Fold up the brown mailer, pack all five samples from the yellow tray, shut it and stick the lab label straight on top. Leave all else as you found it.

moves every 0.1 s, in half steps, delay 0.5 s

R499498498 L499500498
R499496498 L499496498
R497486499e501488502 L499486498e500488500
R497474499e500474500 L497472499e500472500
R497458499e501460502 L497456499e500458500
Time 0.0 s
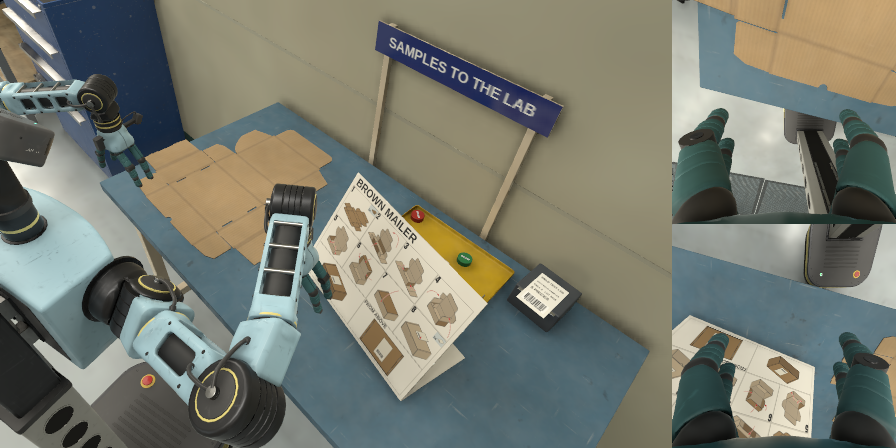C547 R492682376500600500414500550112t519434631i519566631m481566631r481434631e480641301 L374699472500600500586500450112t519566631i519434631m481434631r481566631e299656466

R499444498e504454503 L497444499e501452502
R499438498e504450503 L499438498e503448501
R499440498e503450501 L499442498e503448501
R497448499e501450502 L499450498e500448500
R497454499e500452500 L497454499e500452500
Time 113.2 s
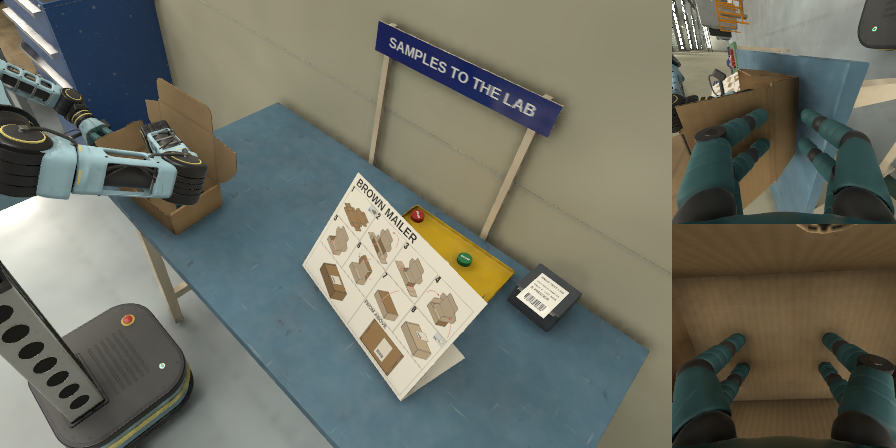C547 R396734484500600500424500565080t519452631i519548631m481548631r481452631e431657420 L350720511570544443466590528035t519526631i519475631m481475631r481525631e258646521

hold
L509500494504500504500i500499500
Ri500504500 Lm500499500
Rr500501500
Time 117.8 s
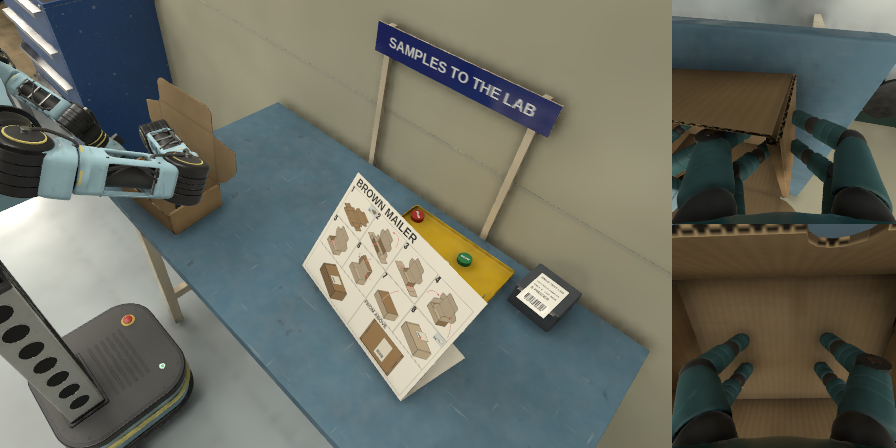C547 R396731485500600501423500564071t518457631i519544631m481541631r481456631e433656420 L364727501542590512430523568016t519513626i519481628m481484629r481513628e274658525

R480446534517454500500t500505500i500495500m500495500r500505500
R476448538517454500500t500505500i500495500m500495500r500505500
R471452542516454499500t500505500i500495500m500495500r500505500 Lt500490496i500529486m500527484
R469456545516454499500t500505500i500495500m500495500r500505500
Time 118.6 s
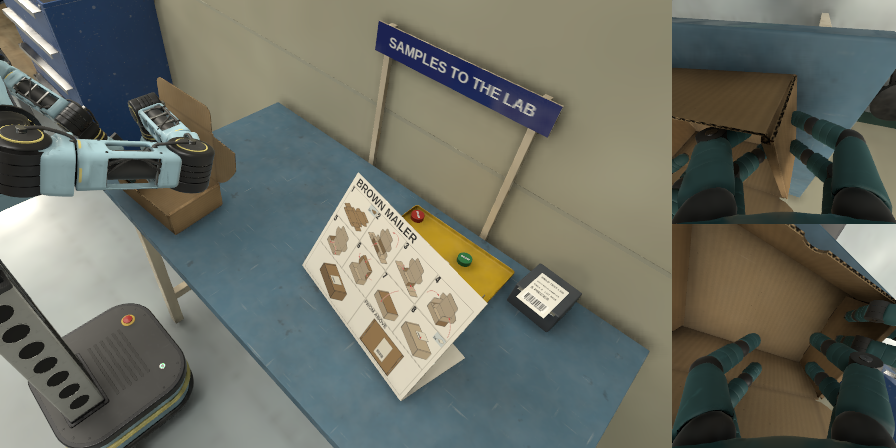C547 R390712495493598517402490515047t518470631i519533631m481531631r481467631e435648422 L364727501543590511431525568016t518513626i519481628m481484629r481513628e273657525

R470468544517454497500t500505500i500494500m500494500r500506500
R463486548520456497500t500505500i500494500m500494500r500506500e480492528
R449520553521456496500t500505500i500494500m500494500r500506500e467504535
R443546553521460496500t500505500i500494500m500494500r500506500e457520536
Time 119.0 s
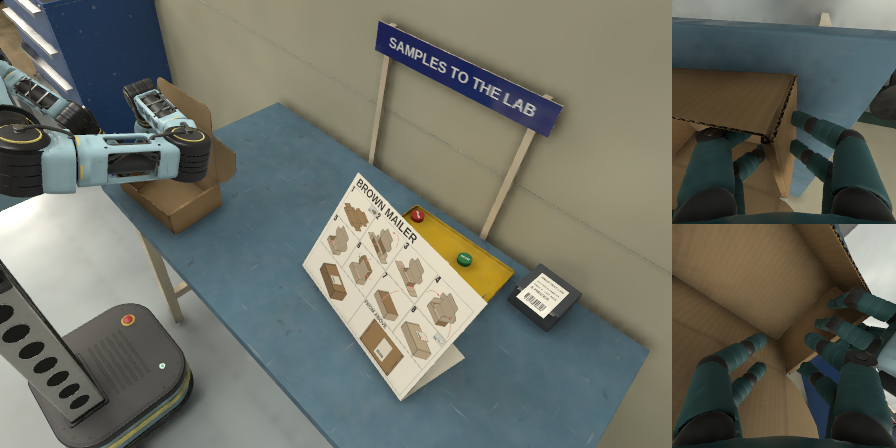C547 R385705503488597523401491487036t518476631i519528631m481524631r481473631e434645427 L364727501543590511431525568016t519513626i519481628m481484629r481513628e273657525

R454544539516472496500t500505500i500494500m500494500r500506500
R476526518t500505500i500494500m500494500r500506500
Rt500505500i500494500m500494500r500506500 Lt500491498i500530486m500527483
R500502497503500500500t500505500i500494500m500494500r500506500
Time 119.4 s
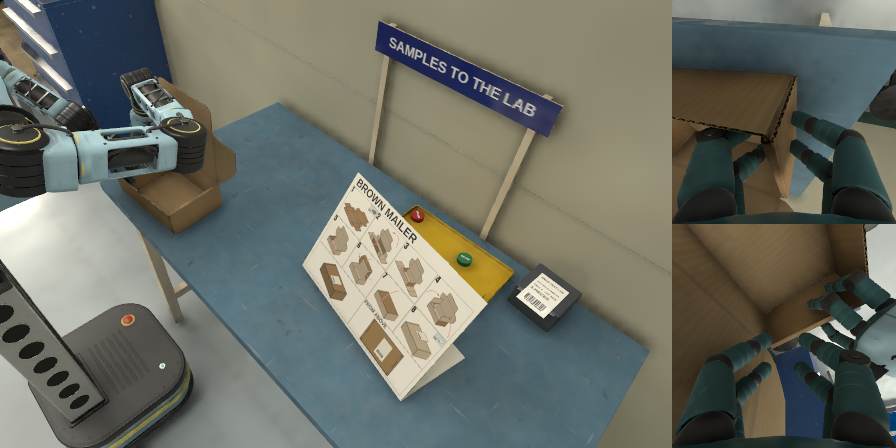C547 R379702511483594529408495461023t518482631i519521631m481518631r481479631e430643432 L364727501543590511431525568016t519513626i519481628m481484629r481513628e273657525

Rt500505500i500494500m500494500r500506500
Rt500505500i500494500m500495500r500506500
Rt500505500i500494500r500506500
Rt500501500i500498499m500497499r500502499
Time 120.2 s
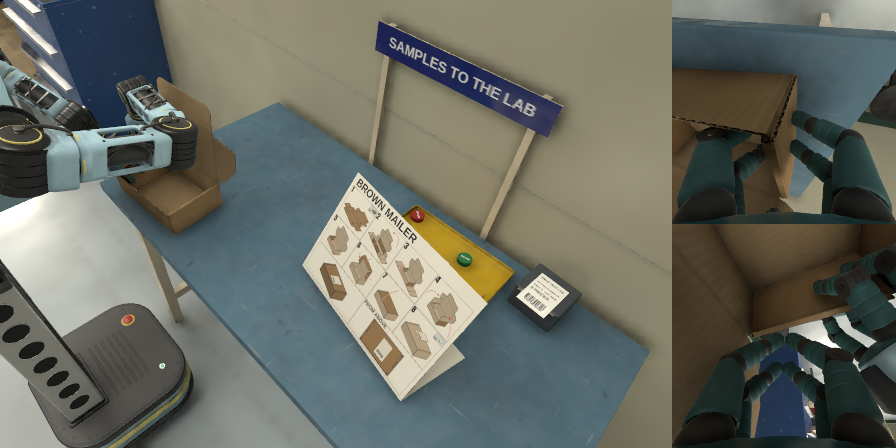C547 R373708517481592533414500449000t518494632i519508632m481506632r481492632e426646435 L364727501543590511431525568016t519513627i519481628m481484629r481513628e273657525

Rt500502499m500495498r500505498
Ri500495498
R499500496i500495498
Rm500495497
Ri500496498
Lm500528482
Rm500495498r500505498 L499506501501502496500
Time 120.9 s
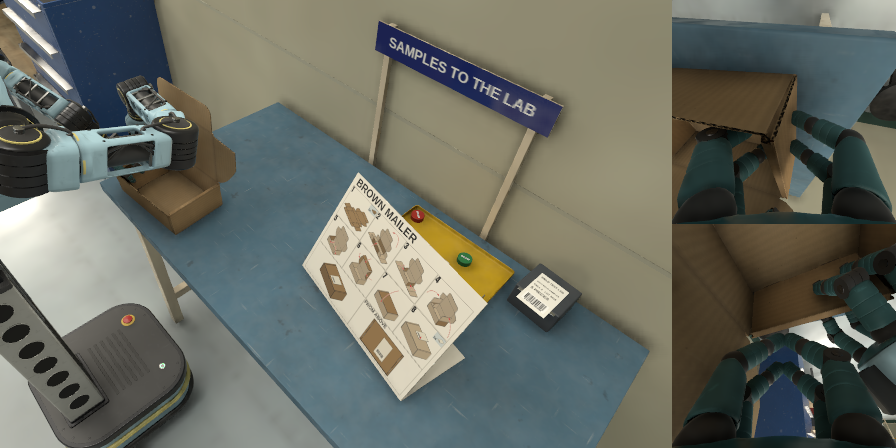C547 R373708516481592533414500450000t518494631i519507631m481505632r481493631e426646435 L364727501543590511431525568016t519513627i519481628m481484629r481513628e273657525

L499506501497504491500
Rt500502499r500504498 L497506503492506489500
Rm500495498 L497506503489508486500
L497504503489508486500t500492498i500526487
Rm500496498 L497504503489508483500
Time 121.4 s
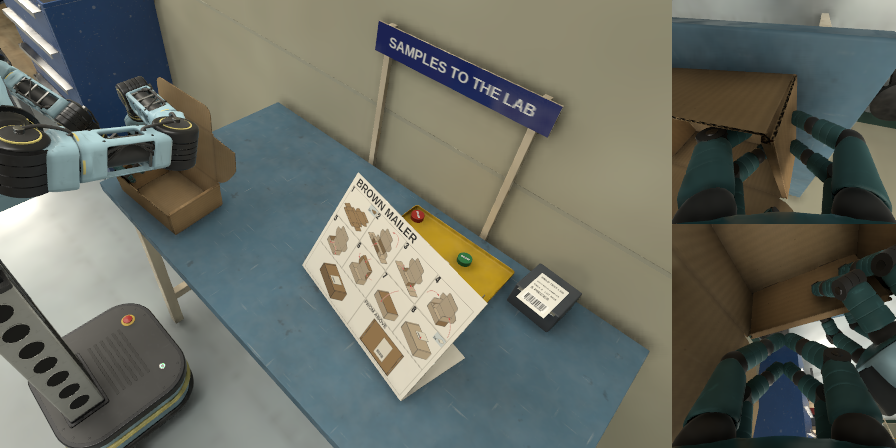C547 R373708516481592533414500450000t518495631i519507631m481505631r481493631e426646435 L364727501543590511431525568016t519513627i519481628m481484629r481513628e273657525

L499502501490506484500i500520489m500524484
Ri500496498r500504498 L500500500t500485495i500524486m500528482r500472483
hold
hold
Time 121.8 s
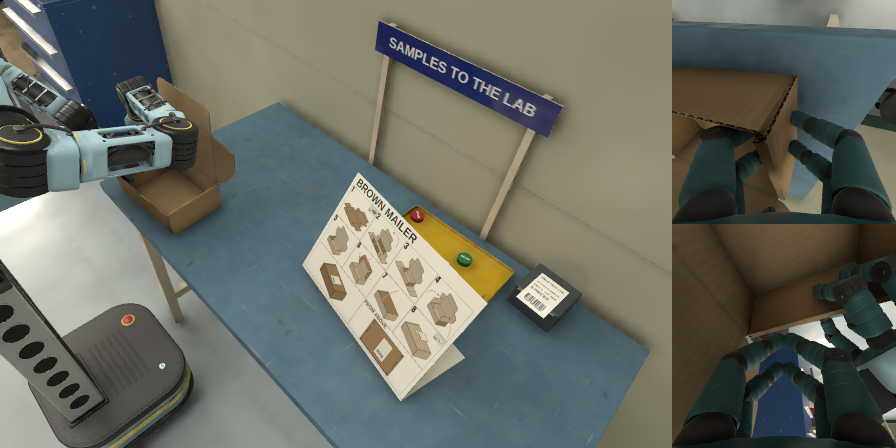C547 R373708516481592533414500450000t518494631i519507631m481505631r481493631e426646435 L363727501548588503435533568008t519511626i519487627m481487627r481510627e270654525

Rm500496498 Li500526485
hold
R501504499500502500500t500502499 Lt500490497i500522488m500525485r500477486
R503518503500504500500 Lt500494499i500517491m500520489r500482490
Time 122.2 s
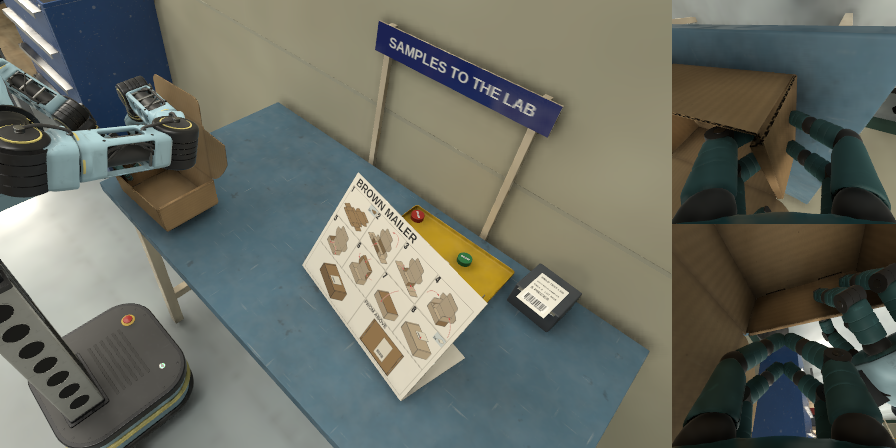C547 R373708516481592533414500450000t518494631i519507631m481506631r481493631e426646435 L363728501553585498439540568004t519510627i519490626m481489627r481508627e267652525

R504528504500506500500 Lt500496500i500514494m500517492r500485493
R506530503i500497498 Lt500497500i500512495m500514494r500487494
R504526501r500503498 Lt500498500i500510496m500513495r500488495
R503522497 Li500510496m500512495r500490495
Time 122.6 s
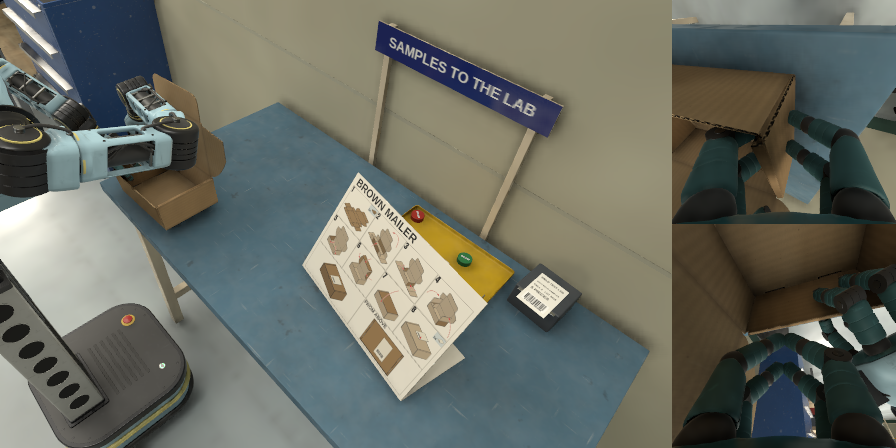C547 R373708516481592533414500450000t518494631i519507631m481506631r481493631e426646435 L363728501553585498439540568004t519510628i519490627m481488627r481508627e267652525

R503524497 Lt500499500i500509496m500511495
Rt500505498i500492498m500491496r500509496 Lm500510495r500491496
Rt501509495i500486494m500485491r500516492 Li500508496m500509496
Rt501510495i500485494m500483491r500517492 Lm500508496r500491496
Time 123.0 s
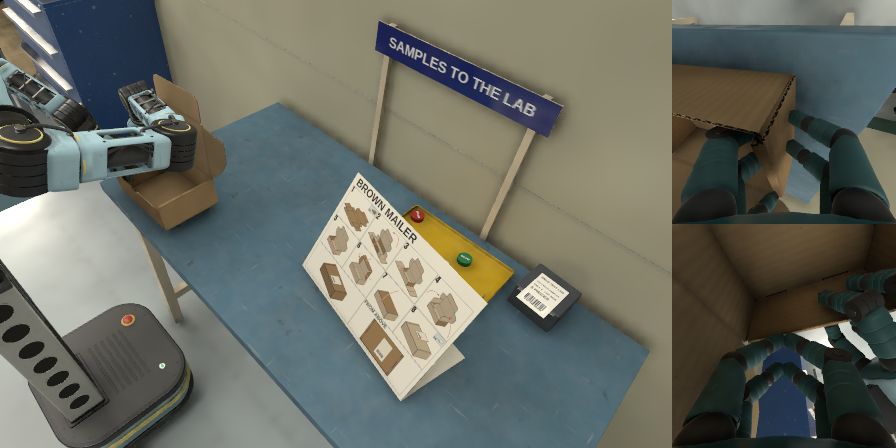C547 R374712517481592534412500452000t518494631i519507630m481506631r481493631e425648435 L363728501553584498439540568006t519511629i519489627m481488628r481509628e267651525

hold
hold
Rm500484492 Lm500507497r500492497
R503516497 Lt500499500i500504498m500504498r500495498
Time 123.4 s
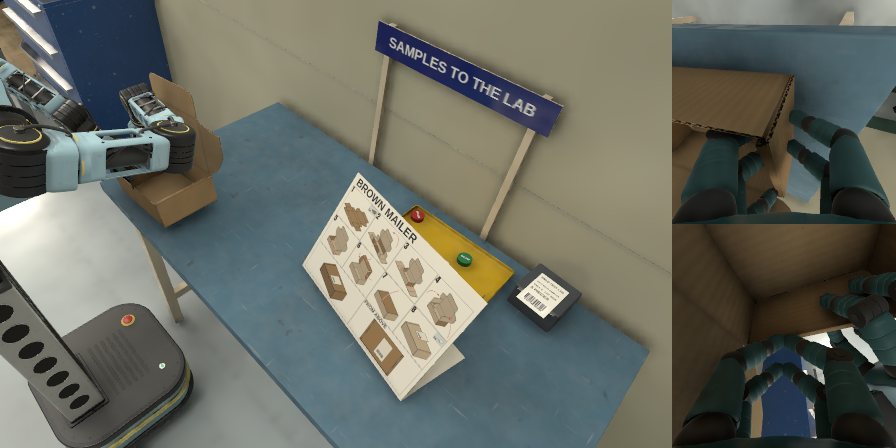C547 R374713517482592534412500452000t518495630i519506629m481504630r481493630e424649435 L363728501554584498439540568006t519512629i519489628m481488628r481510628e267652525

R503520497t500510496 Lt500499500i500501500m500501500r500499500
R503524497t500511496i500485494m500483492r500517492 Lt500501500i500499500m500499500r500501500
R503528497
R503528497
R501522499 Lm500501500
hold
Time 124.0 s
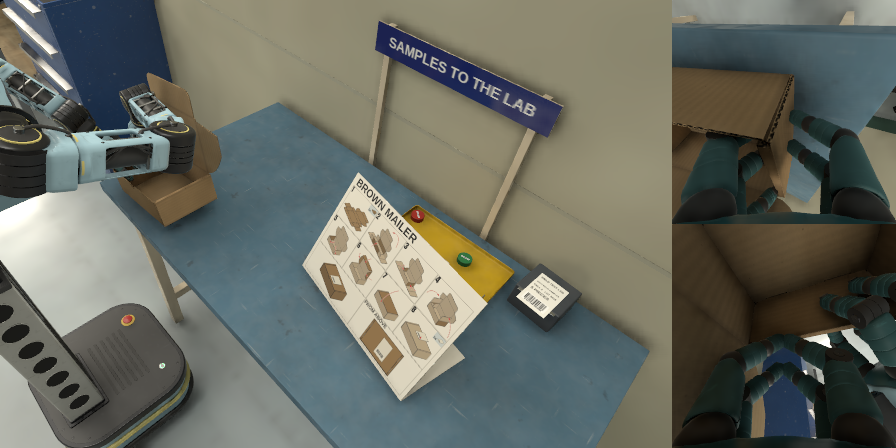C547 R374714517482592534412500452000t518495630i519505628m481504630r481493630e424649435 L363728501554584498439540568007t519512629i519489628m481488628r481510628e267652525

Lr500497499
hold
Li500502499r500496499
hold
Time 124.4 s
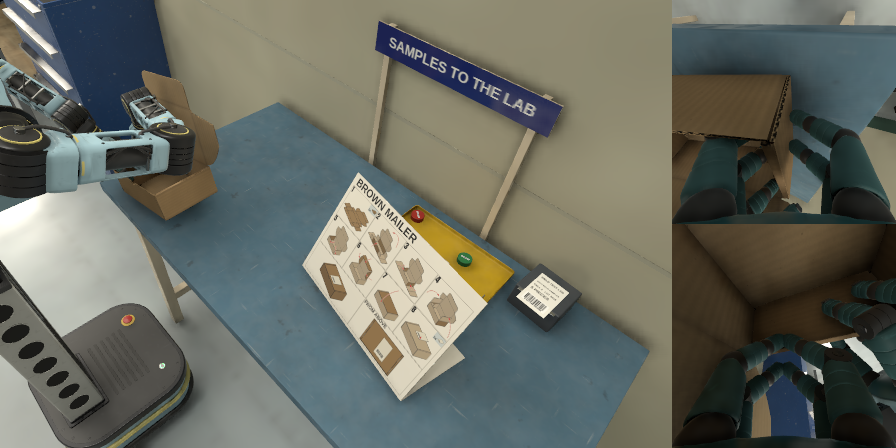C547 R374717517482593533412500452000t518495631i519505629m481504631r481494631e424650435 L363728501554584498439541568009t519513629i519488628m481487628r481513629e267652525

Rt500509495i500488494m500486492r500515493 Li500503499r500496499
R500498497t500503499i500497499m500496498r500505498 L503500497501500501500t500501500i500502499m500499500r500497499
R506492494501498501500t500502499i500498499r500504498 L506500497506498506500
R513486490 L509500497510496510500i500503499
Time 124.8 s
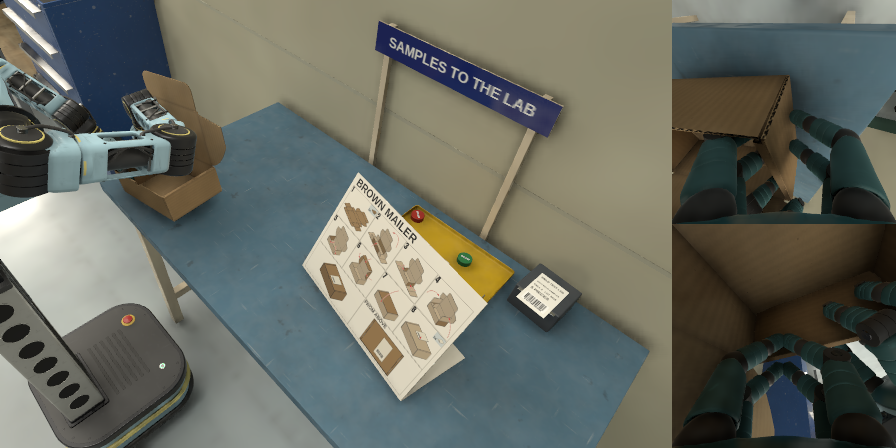C547 R374717517482592534412500452000t518495631i519505630m481504631r481494631e424650435 L363728501554584498439541568010t519513629i519486628m481488628r481513628e267652525

R517482489500496500500i500498499 L511500497513494513500i500503498r500497499
R517478489500496500500m500496497 L513500496514494514500i500504498
R511476492500496500500 L513502496515492513500
R504474496r500504498 L510500496514494511500
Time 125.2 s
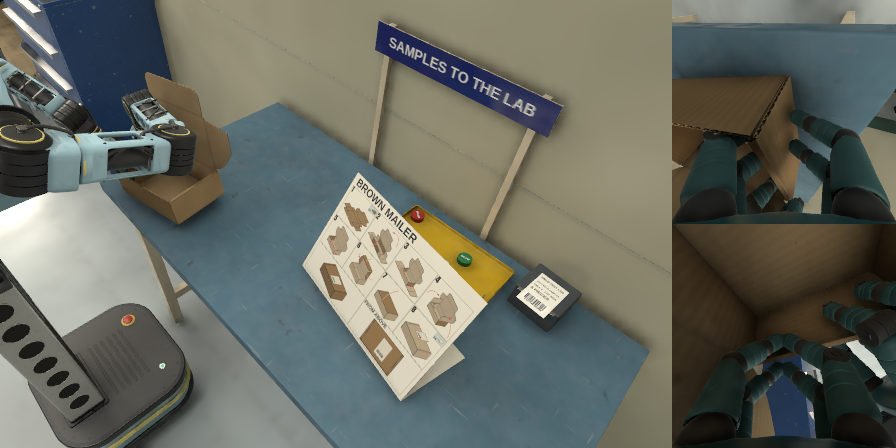C547 R374717517482592534412500452000t518493631i519505630m481505631r481493631e424650434 L363728501553585499438540568012t519514629i519486628m481488629r481512628e268652525

R497474500 Li500503499
R493474501t500502499 L503500497504498504500r500498500
R490474504
R490478504
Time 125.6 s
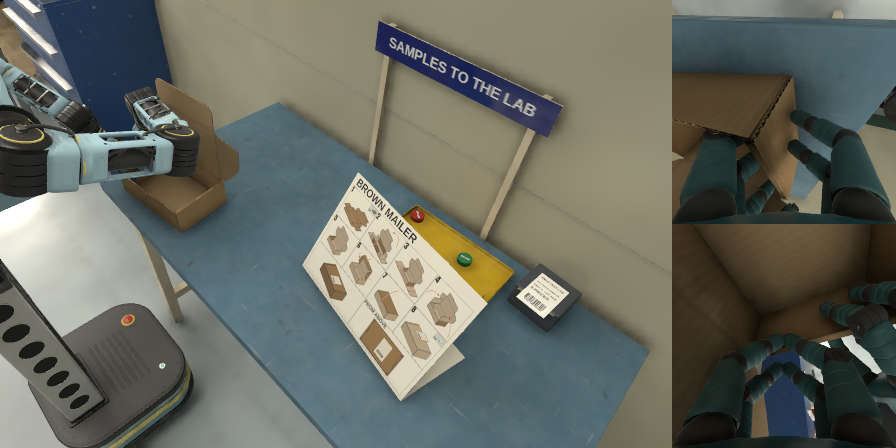C547 R377714515481592533414500450000t518494631i519507630m481506631r481493631e427649433 L365728501547588508433529568011t519514629i519487627m481487629r481512628e272657525

R494486503
R497494500
hold
Rm500496498 Lr500499500
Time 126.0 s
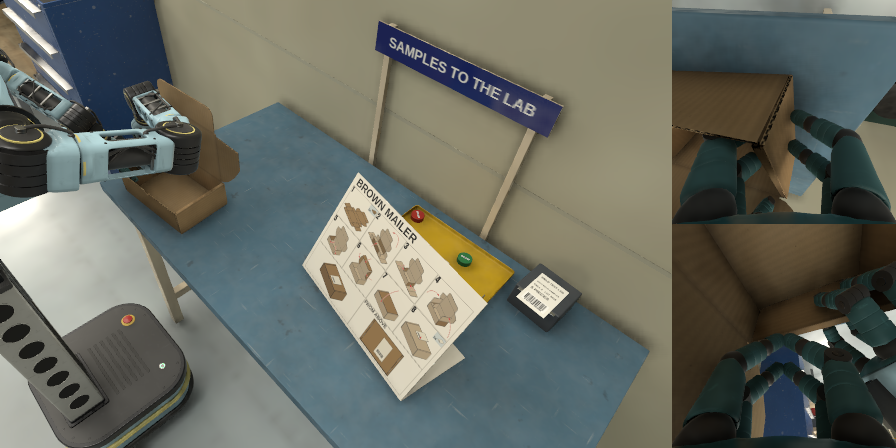C547 R376710516480592533414500449000t518494631i519507630m481506630r481493631e427647433 L366728501544589512431525568010t519514629i519488627m481487629r481511628e275659525

Rr500503498
R500504500 Li500502500
R501518504i500498499
R503528509
R503530506
R503524500i500497499
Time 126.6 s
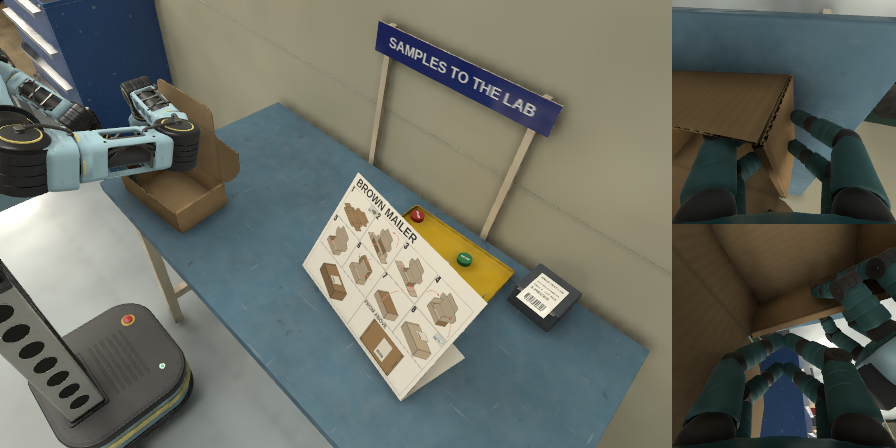C547 R375708516480592533414500449000t518493631i519507630m481506630r481493631e427646434 L366728501543589512431525568010t519514629i519488627m481487629r481512628e275659525

R503522497
R503520497m500497499
R503528497t500506497i500493497m500492496r500508496 Lr500499499
R504532496t501510495i500487494m500486493r500514493
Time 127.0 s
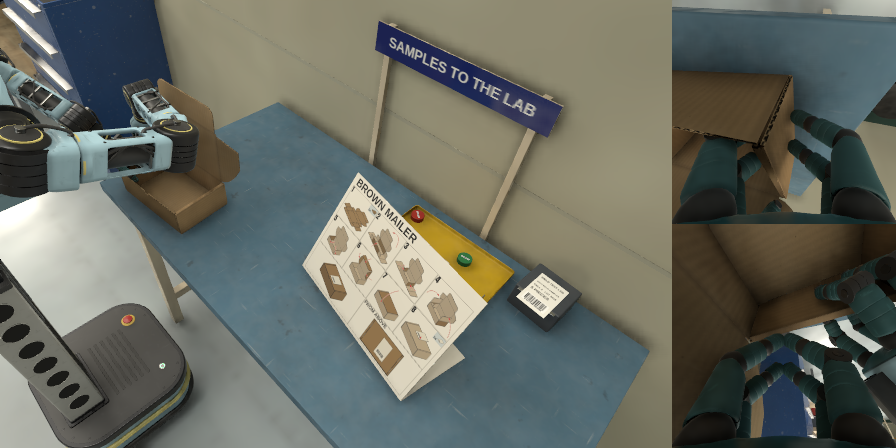C547 R376712518480592533414500449000t518494631i519507630m481505630r481493630e425648435 L366728501543589512431525568010t519514629i519488628m481487629r481512628e275659525

Rt501511495i500486494m500484492r500516493 Li500501499r500499499
hold
Ri500486495
Rm500484492
